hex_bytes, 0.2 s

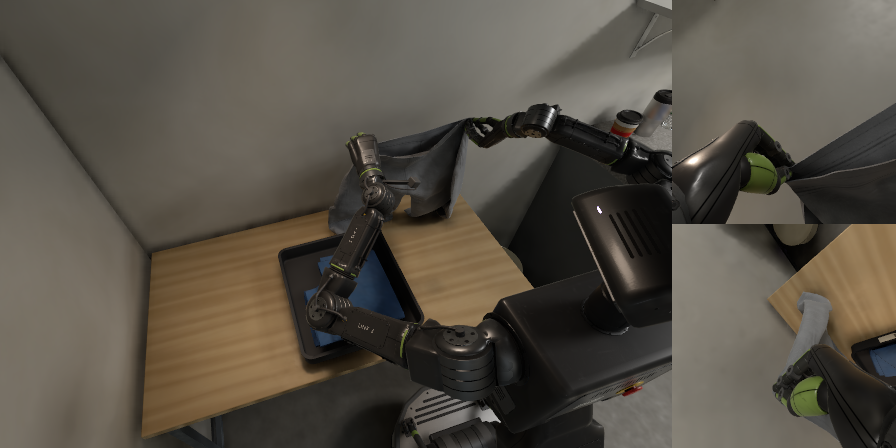R 394 612 938, -49 2 87, 2 100 -2, 0, tips 14 46 123, 22 51 126, 4 51 127, -12 47 122, -27 48 109. L 53 612 838, -15 48 86, 10 88 -47, 0, tips 12 -43 123, 21 -48 125, 4 -51 127, -12 -47 122, -27 -49 109. Base. Camera 1029, -3 75 66, 100 4 0

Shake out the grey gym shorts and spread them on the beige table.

7D08BF7287E47EE80AFFF800800800800800800800800800800800800800800800815911795800800800FFF800800800800800800800800800800800800800800800800800800
